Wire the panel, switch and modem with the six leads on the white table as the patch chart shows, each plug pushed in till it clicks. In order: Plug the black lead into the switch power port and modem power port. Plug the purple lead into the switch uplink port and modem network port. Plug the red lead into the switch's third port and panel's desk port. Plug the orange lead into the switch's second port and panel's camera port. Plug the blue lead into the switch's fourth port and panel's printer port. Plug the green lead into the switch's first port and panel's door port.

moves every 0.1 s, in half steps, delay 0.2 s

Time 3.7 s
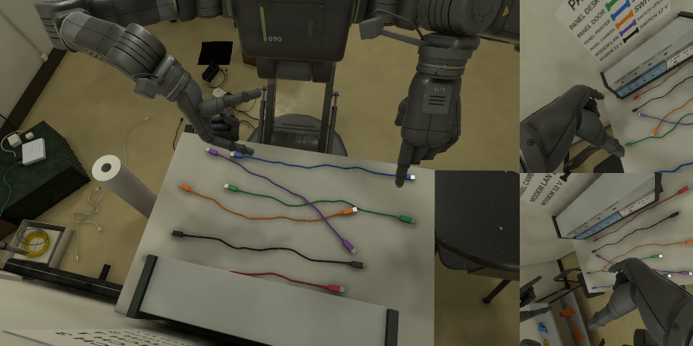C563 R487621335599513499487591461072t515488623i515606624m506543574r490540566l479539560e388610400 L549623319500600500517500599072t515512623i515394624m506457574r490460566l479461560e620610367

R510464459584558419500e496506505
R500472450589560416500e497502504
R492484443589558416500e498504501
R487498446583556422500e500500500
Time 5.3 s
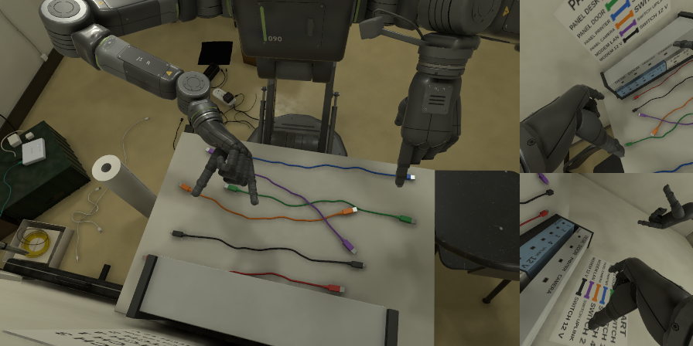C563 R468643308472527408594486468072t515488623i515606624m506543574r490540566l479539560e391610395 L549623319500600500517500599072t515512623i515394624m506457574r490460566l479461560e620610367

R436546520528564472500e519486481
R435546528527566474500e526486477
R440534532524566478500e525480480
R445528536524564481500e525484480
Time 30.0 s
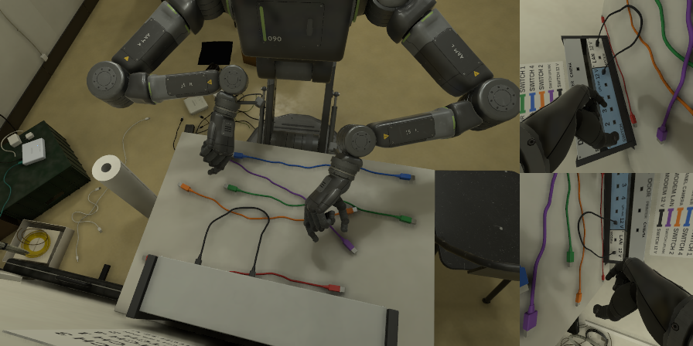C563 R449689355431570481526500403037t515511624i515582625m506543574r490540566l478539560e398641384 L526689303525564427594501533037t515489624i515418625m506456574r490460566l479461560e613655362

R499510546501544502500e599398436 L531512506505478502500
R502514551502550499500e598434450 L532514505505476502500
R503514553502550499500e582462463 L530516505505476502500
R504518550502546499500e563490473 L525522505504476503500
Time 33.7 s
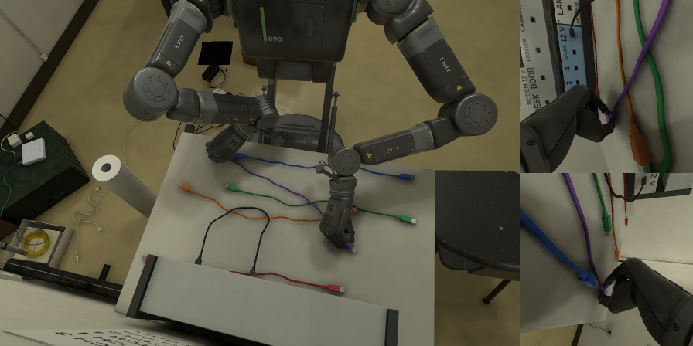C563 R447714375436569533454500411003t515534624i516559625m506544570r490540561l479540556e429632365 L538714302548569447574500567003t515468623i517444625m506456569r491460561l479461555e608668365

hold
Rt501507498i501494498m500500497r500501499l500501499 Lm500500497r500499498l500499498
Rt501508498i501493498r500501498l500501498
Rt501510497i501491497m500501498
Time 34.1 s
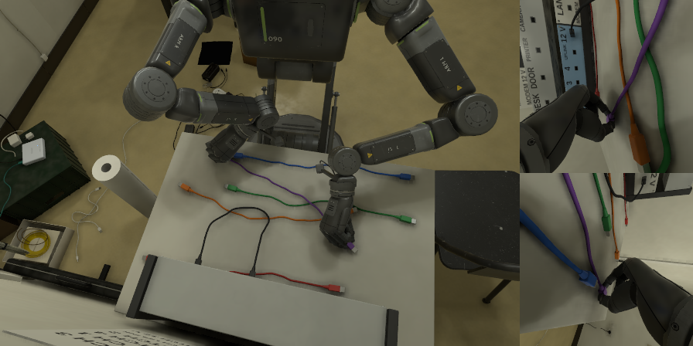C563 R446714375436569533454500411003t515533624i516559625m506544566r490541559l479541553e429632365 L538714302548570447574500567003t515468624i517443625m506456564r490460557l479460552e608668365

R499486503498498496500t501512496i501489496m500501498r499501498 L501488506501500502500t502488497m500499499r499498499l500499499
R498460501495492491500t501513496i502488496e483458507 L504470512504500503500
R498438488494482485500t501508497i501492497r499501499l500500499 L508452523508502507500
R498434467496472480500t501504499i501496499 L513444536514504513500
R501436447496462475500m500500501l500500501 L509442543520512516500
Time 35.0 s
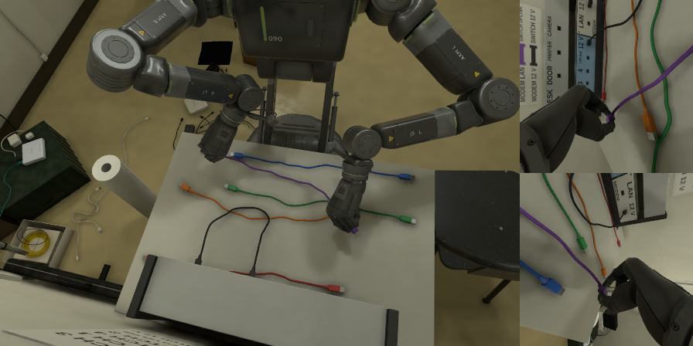C563 R447697362446583512484504401004t516533624i516559625m506545564r490542557l478542552e410608378 L539700311533583455581499558004t515468624i517443625m507455563r490458556l478459551e619656368

R501446420495450473500t501511497i502489497l500500499e406512591 L462440514517540507500e502458487
R504458423493448483500t501512496i502488495e436522566 L463442511517540507500
R510478425489448497500r500500499e466514534 L459442508514540506500
R516500428488446507500t502513496 L450460495507540505500
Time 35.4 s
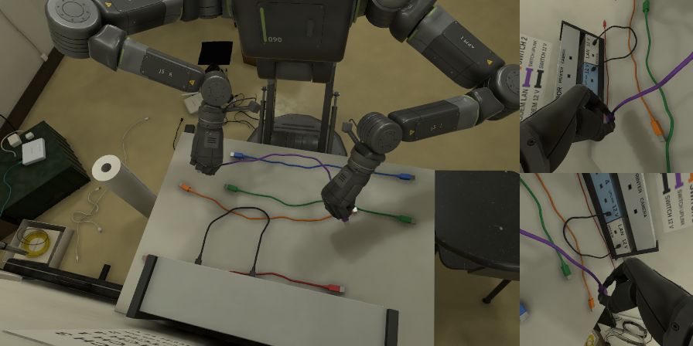C563 R449686344461592494520502402003t515534624i516559625m506545563r490543557l478542551e392608395 L531687314517590459594498534004t515468624i517443625m507455563r490458556l478459551e620648366

R520510431486448512500i502488496 L437482475494540506500
R519512433485448515500 L426504455481534503500
R518516436485448515500e503524485 L424524447473528501500
R518516436485448515500e502530483 L427532444469524501500
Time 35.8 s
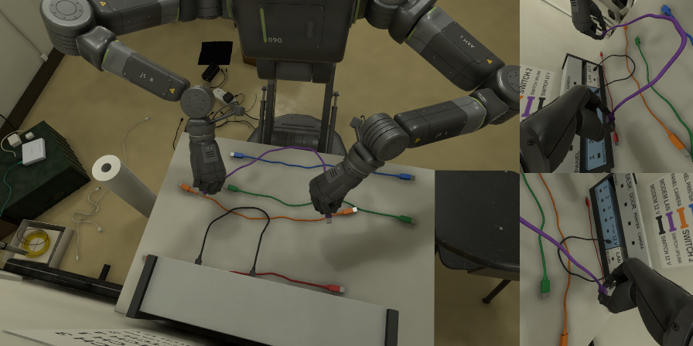C563 R452685328463588472554496416003t515534624i516559625m506545563r490543556l478542551e392610394 L520681311502590457600501506004t515468624i517443625m507455563r490458556l478459551e612648359

R519516433485448515500e508524482 L429532443468522504500e466518484
R520518435485450515500e516514475 L435536446471520502500e448526478
R518516436485450515500e522504473 L443532449476518502500e467518488
R514520438486454512500e525506471 L453536455480514501500e452526487
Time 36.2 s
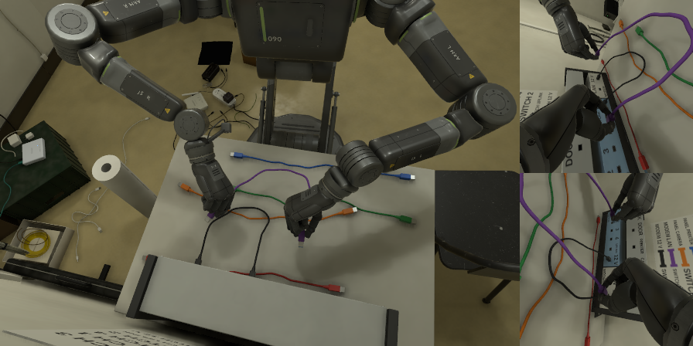C563 R456688314468580450581496442003t515534624i516559625m506545563r490543556l478542551e394614390 L504687298492580440599501489004t515468624i517443625m507455563r490458556l478459551e601652354

R512524437487462509500 L465532460485508501500
R508532443490470507500 L473532467489506501500t503488496r500499500
R505536450493480504500 L480528472492504502500
R502534461494488501500 L486524478496504502500
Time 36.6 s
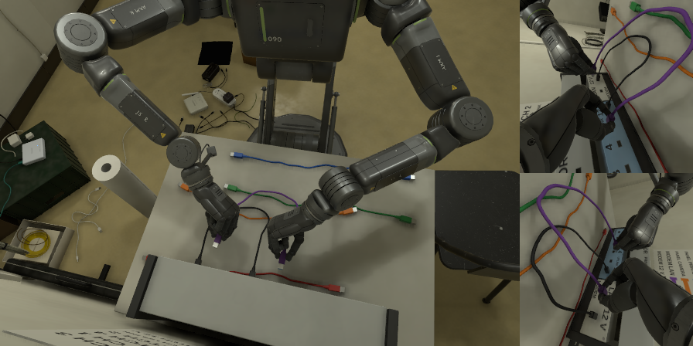C563 R459693300479573435595500469003t515534624i516559625m506545563r490543556l478542551e400616384 L495694289486572432598500480004t515468624i517443625m507455563r490458556l478459551e592656351

R502526470496494500500t502510497i501490497 L490518485498502501500
R500514482496496500500t501506498i500494498 L494508489497502499500
R502504495t501504499i500495499 L498502496
Rm500500501r500500501l501500501
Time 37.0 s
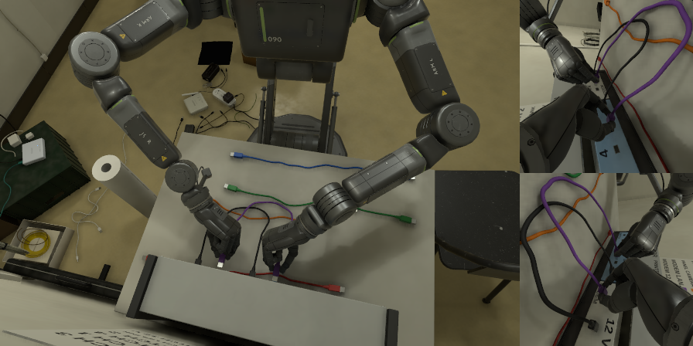C563 R460699291484570431597500477003t515534624i516559625m506545563r490543556l478542551e403623380 L492699284484570430598500478003t516468624i517443625m507455563r490457556l478459551e588658350

R501496502r500499501
Ri501495498m500500502
hold
hold
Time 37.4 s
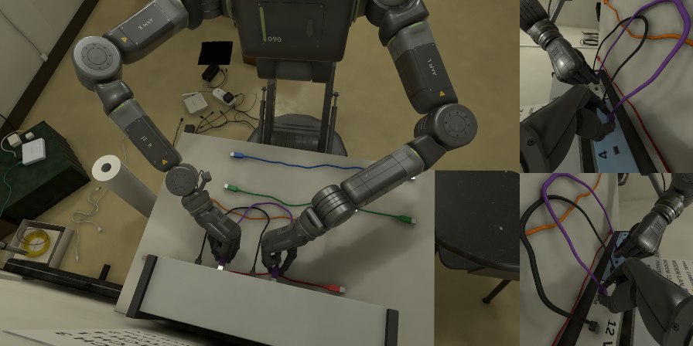C563 R460700291484569430597500478004t516533624i516559625m506545564r490542557l478542552e402623380 L492699283484569430597500477003t517468624i517443625m507455563r490457556l478459551e588658350

hold
L502498504
hold
hold
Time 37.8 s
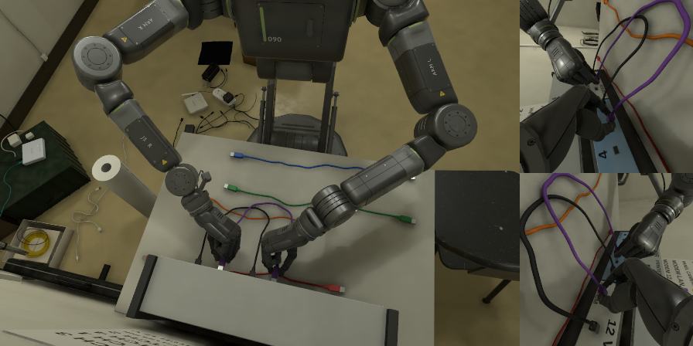C563 R460700291484570430597500478004t516533624i516559625m506545565r490542557l478542552e402623380 L492699283484569430597500477004t517468624i517443625m507455563r490457556l478459551e588658350

hold
R502498495512498496500 L498500496504502503500
R501496486519496492500 L495500491508506502500
R500492484515498494500t501506498r500500501 L494496489
R499496489t501505499 L496496493
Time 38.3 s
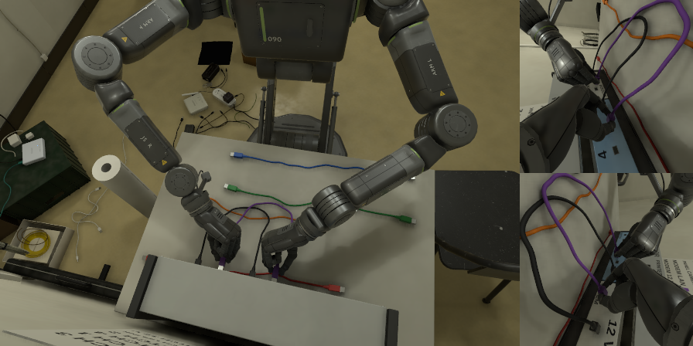C563 R460700290486573433598499479004t516533624i516559625m506545565r490542557l478542552e407618377 L491700283483570431597501476004t517468624i517443625m507455563r490457556l478459551e587658350

R499496494 L497496495t500488496
R497496495 L497496495
R497496495 L497496495
R498496492t500506498 L499498494
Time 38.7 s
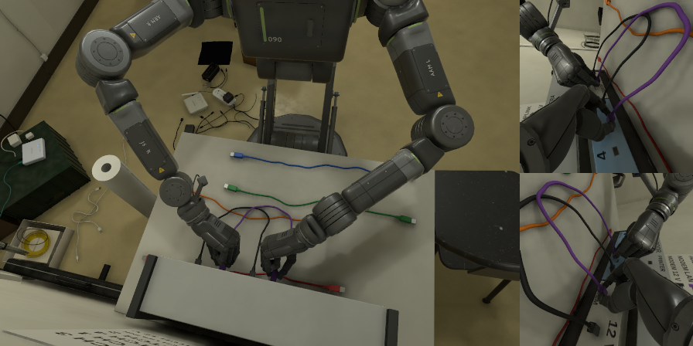C563 R460700288488577437598498479004t516533624i516559625m506545565r490542558l478542552e410616376 L491700281481572433597502475003t516468624i517443625m507455563r490457556l478459551e585657349

Rt500508497i501494498m500500499r500500499
Rt499509497i501492498r500501498l500500499
Rt499507498i500493498m500500498 L499498498
Rt500508498i501492498
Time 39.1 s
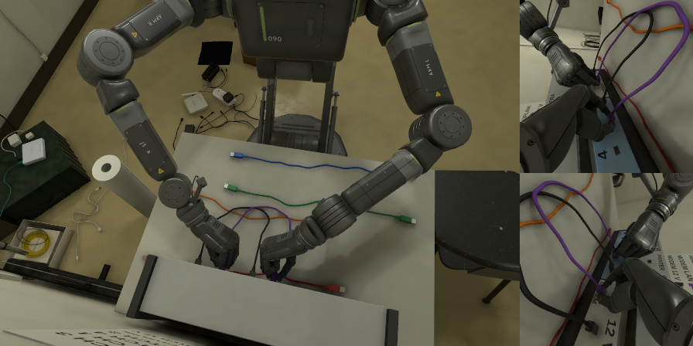C563 R460699287488577437598498479003t517534624i516559625m506545565r490542558l478541552e411615375 L491700280481572433597501475003t516468624i517443625m507455563r490457556l478459551e585657349

Rt500510497i501490497
Rt500512496i502489496
Rt500513496i502488496
R499498503
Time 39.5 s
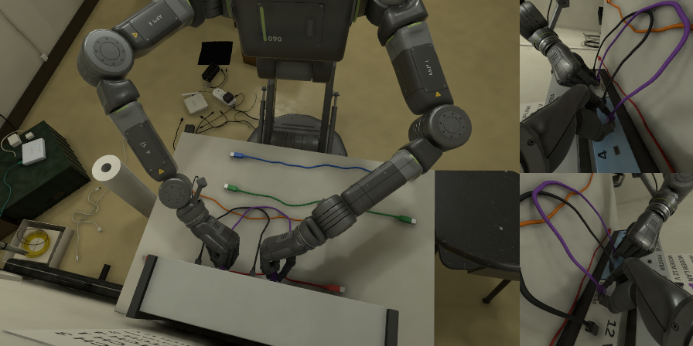C563 R460699287488577437598498479003t516533624i516558625m507545563r490543556l478542551e411615375 L490700280481572433597501475003t516468623i517443625m507455563r490457556l478459551e585657349

R501498511t501513496
R501498515500500500500
R503498519t501508498i501492497r500500499
R503496514t500504499i500496498
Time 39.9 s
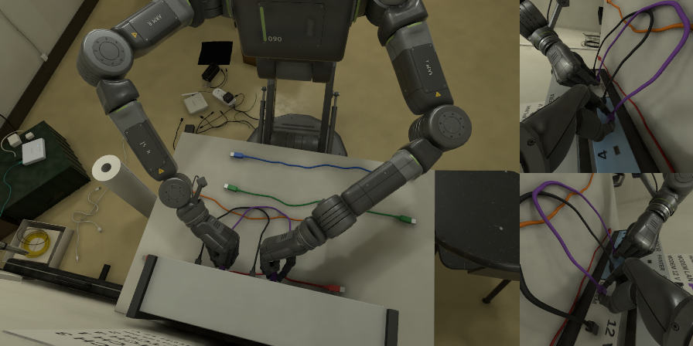C563 R460700288488576437598498479003t515534624i516558625m507545563r490543556l478541551e410616376 L490700280481572433597501475003t516468623i517443625m507455563r490457556l478459551e585657349

Rm500500501r500500501
Rl501500501
Ri501495499m500500502
hold
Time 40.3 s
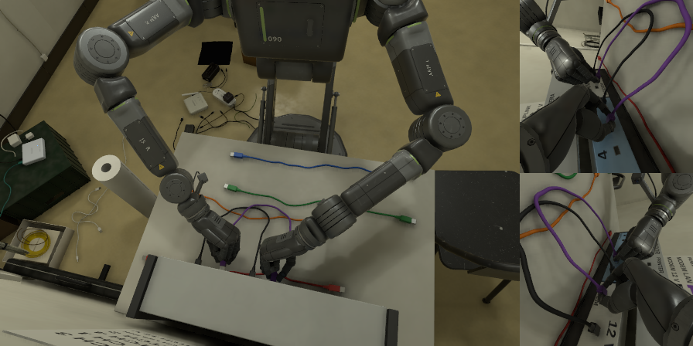C563 R460699290488577437598498479004t515533624i516559625m507545563r490543557l478542551e409615377 L490700280481572433597501475003t516468623i517443625m507455563r490457556l478459551e585657349

hold
hold
hold
R500504496500504496500
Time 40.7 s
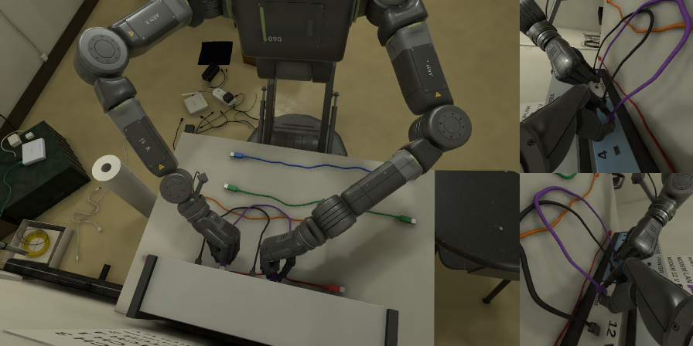C563 R460699290488577437598498479004t515533624i516559625m507545565r490543557l479541552e409615377 L490700280481572433597501475003t516468623i517443625m507455563r490457556l478459551e585657349

R499508489498508492500
R498508488
R498502492498502496500
R499496494
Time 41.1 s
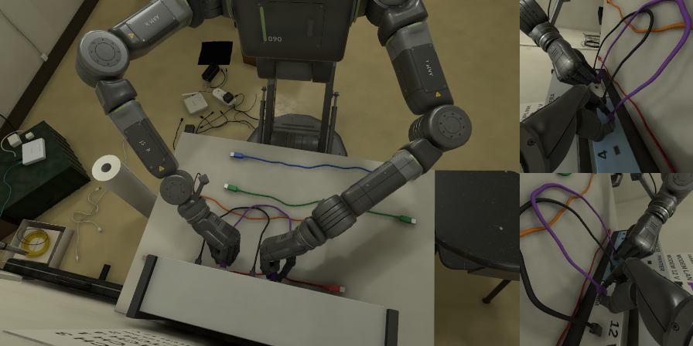C563 R460701288488577437597495476004t515533624i516559625m507545565r490543557l479541552e408619377 L490700280481572433597501475003t516468623i517443625m507455563r490457556l478459551e585657349

R499494494
R498492492
R498494492t500507499i500493498
R496496493t500508498i501491497m500500499
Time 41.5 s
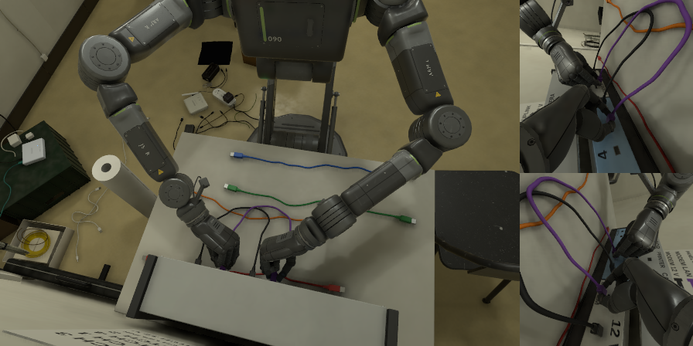C563 R460700287489577437597494476004t516533624i516559625m507545565r490543557l479541552e409619376 L490699280481572433597501475003t516468623i517443625m507455563r490457556l478459551e585657349

Rt500510498i501490497r500500499l500500499
Rt500511496i502489496m500500498
Rt499512496i502488496
Rt499513496
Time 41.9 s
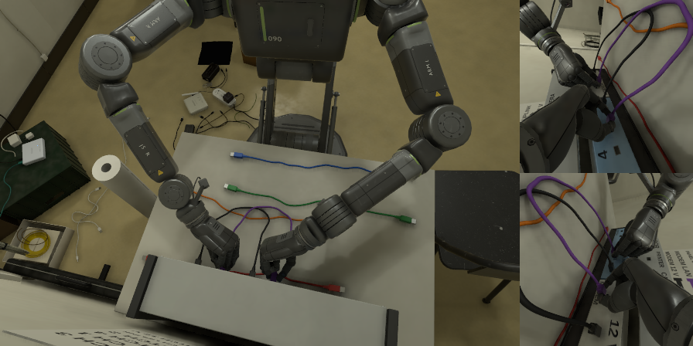C563 R460700286489577437597494476003t517534624i516558625m507545564r490543557l478541551e409619376 L490699280481572433597501475003t516468623i517443625m507455563r490457556l478459551e585657349

R495496496t500516495i503484494
R492492493t500517494
R491492491i502483493
hold
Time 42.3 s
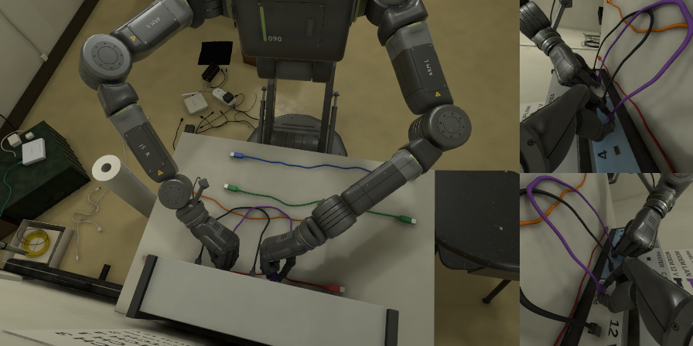C563 R460700286489577437597494476002t517534624i517558625m507545563r490543556l478541551e409619376 L490699280481572433597501475003t516468623i517443625m507455563r490457556l478459551e585657349

Ri502483493
hold
hold
R495496503t499515495i503485494
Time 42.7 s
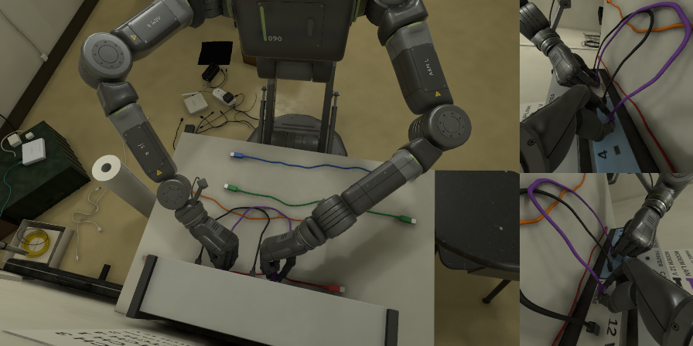C563 R460699286490577437597494476002t517534624i516558625m507545563r490543556l478541551e410618376 L490699280481572433597501475003t516468623i517443625m507455563r490457556l478459551e584657349

R496496509
R498496510t499514496i503486495
Rt500508498i501491497r500501499
Rt500505499i499495499
Rm500500501r499500500
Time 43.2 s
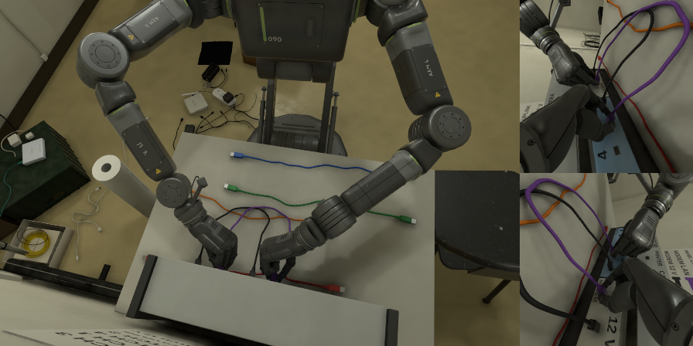C563 R459699287489576437597494476003t515534624i517558625m507545563r490543556l478541551e408618377 L490700280481572433597501475003t516468623i517443625m507455563r490457556l478459551e585657349

Rt501506498r500499501l500500501
R500498504i501494498m500500502
R500498509
R501498511
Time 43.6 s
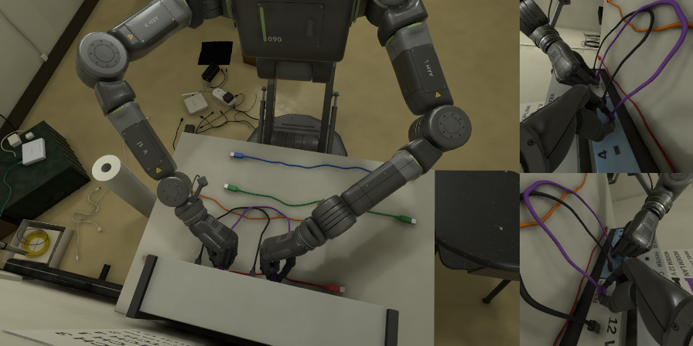C563 R459699287489576436597494476004t514533624i516559626m507545564r490543557l478541551e408618377 L490700280481572433597501475003t516468623i517443625m507455563r490457556l478459551e585657349

R501498511
R500498509
hold
hold
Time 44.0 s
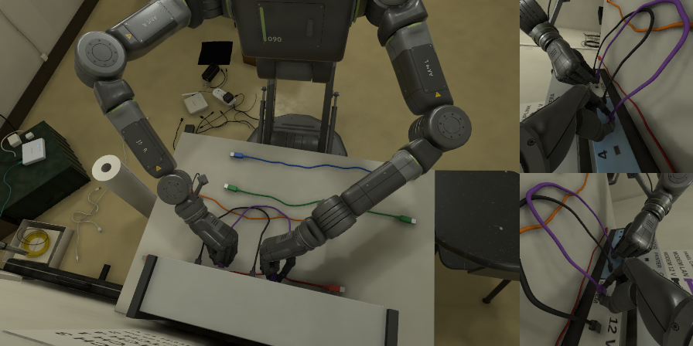C563 R459699289489576436597494476004t514533624i516559625m507545565r490542557l478541552e406618378 L490699280481572433597501475003t516468623i517443625m507455563r490457556l478459551e585657349

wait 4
Rt502506499r500500501l501500501
hold
hold
hold
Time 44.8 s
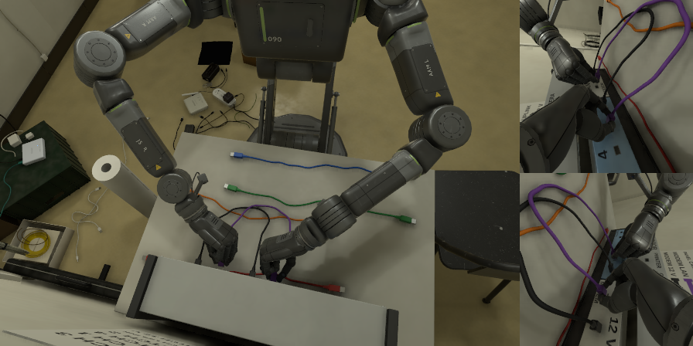C563 R459699289489576436597494476004t515533624i516559625m507545565r490542558l478541552e406618378 L490699280481572433597501475003t516468623i517443625m507455563r490457556l478459551e585657349

R507500496500502500500
R511502492500504500500
R509502491
R502498492
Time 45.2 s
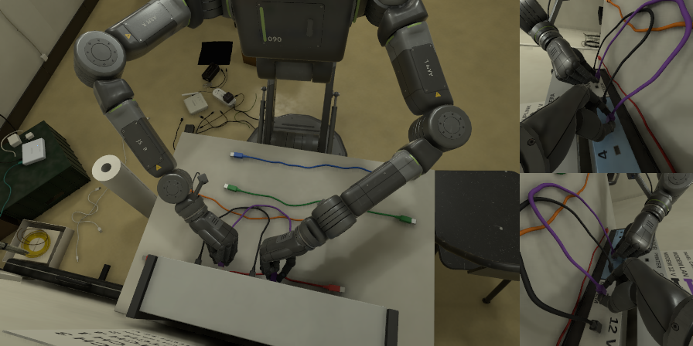C563 R460699289488576437597494475004t515533625i516559625m507545565r490543558l479541553e407619377 L490699280481572433597501475003t516468623i517443625m507455563r490457556l478459551e585657349

R499496494
R496496493
R496496493
R499496494
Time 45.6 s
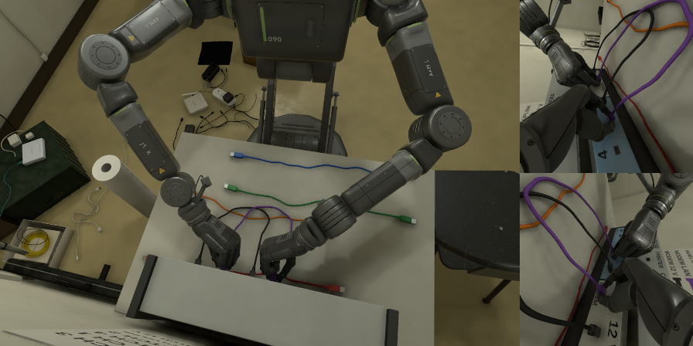C563 R460700287488576437596494474004t516533625i516558625m507545565r490543558l479541553e409619376 L490699280481572433597501475003t516468623i517443625m507455563r490457556l478459551e585657349

R499496494t500508498i501494498
Rt499509497i501493497m500500499r500500499l500500499
Rt499511497i501491497
Rt499512496i501490497r499501498
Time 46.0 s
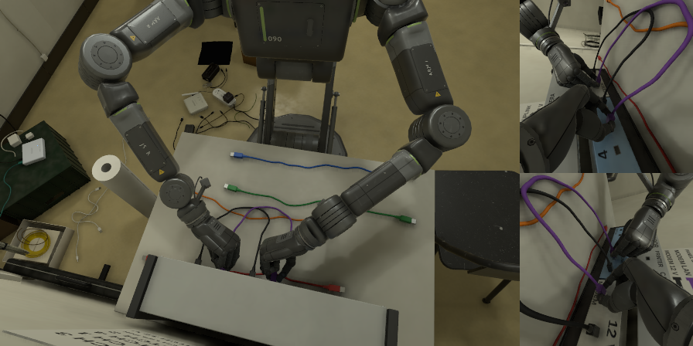C563 R460700286488577437596494474004t517533625i516558625m507545565r490543558l479541553e409619376 L490699280481572433597501475003t516468623i517443625m507455563r490457556l478459551e585657349

Rt499514495i502489496m500500499l500500499
R495496496t499518494i502486494
R492496493i503485494
R491496491t499518494
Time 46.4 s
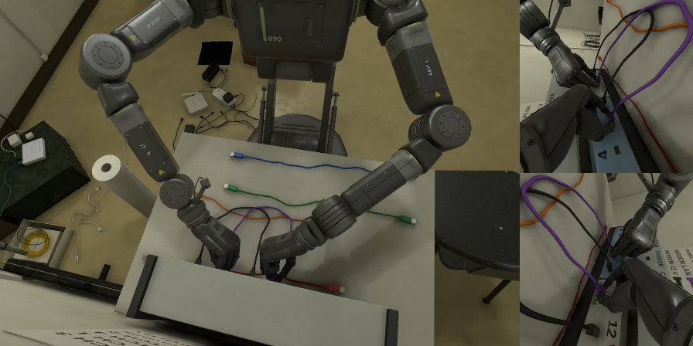C563 R460699286488577437596494474003t517533624i516557625m507545564r490543556l478541551e410618376 L490699280481572433597501475003t516468623i517443625m507455563r490457556l478459551e585657349

hold
hold
hold
R496496502
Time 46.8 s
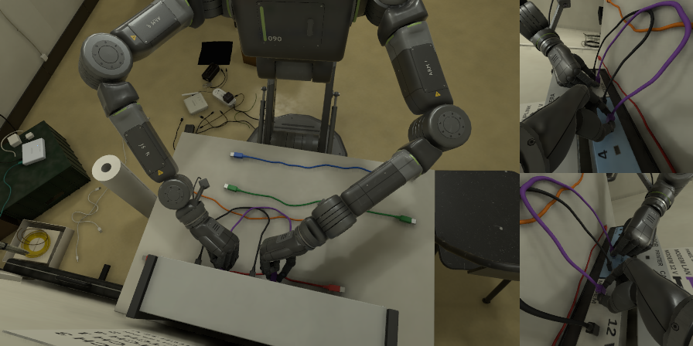C563 R460699286488577437596494474003t517533624i518557624m507545563r489543556l478541551e410618376 L490699280481572433597501475003t516468623i517443625m507455563r490457556l478459551e584657349

R498496510500500500500t499516495i501486495
R500498513
R504498516t502512496i501489496
Rt502507498i501493498m500501499
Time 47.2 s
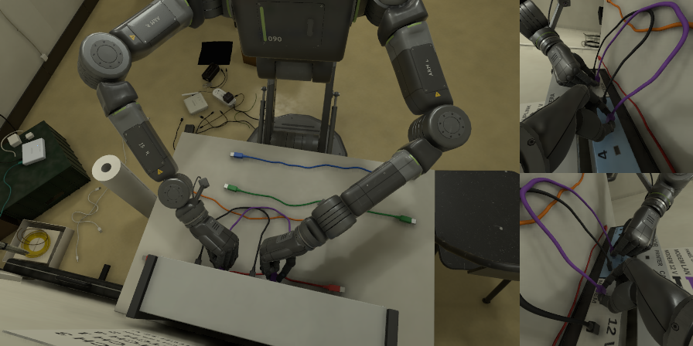C563 R459699286488577437596494474003t514534624i517558625m507545563r489543556l478541551e408618376 L490700279481572433597502475003t516468623i517443625m507455563r490457556l478459551e585657349

Rt502505499i500495499m500501500
Ri500495498m500500501r500499501l501500501
hold
Rm500499502
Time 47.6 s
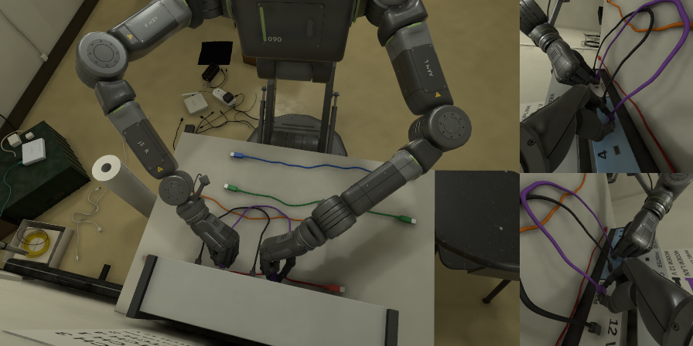C563 R460699288488577437596494474004t515533624i516559625m507545563r489543556l478541551e408618377 L490700279481572433597501475003t516468623i517443625m507455563r490457556l478459551e585657349

hold
hold
R499502503
R496506502497500499500
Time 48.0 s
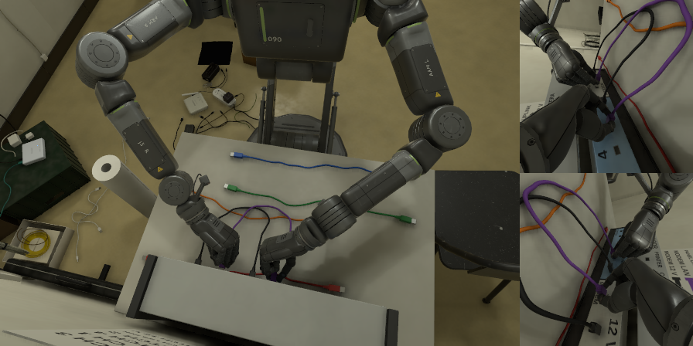C563 R460699288488577437596494474004t516533624i516559625m507544565r490542557l479541552e408618377 L490700280481572433597501475003t516468623i517443625m507455563r490457556l478459551e585657349

R495506498
R495502496
R501494493
R501494493
